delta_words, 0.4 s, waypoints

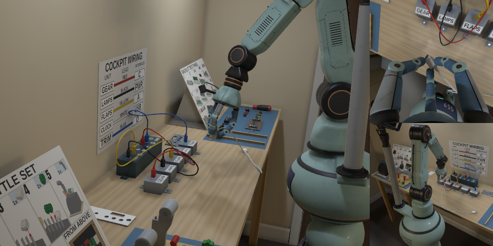R 134 451 1443, -27 93 -25, 42 35 84, 20, tips 0 -22 146, 16 6 148, -14 5 147. Base. Camera 636, 2 29 96, 100 -7 0

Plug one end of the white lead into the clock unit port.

R left 32 up 3 away 111 tipaway 23 ccw 5 tipright 11 close 15t500501500i493500497m508499497 B500500500
